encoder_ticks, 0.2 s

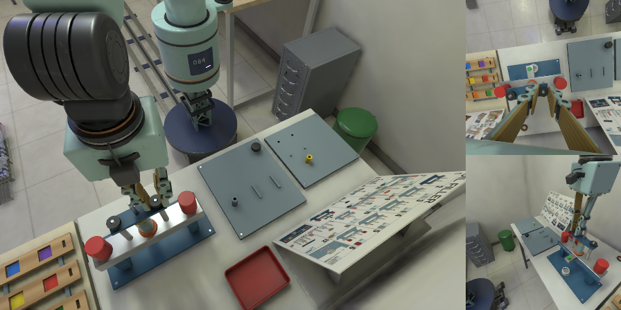R joints 28 43 73 0 64 168, 840 -433 251, 0 0 -100, 27 96 0, 25. Torso joints 153. Base. Camera 1126 -412 764, -48 28 -83, 51 86 0
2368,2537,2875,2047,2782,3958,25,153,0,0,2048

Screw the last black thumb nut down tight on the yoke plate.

2368,2537,2875,2047,2782,3957,40,153,0,0,2048
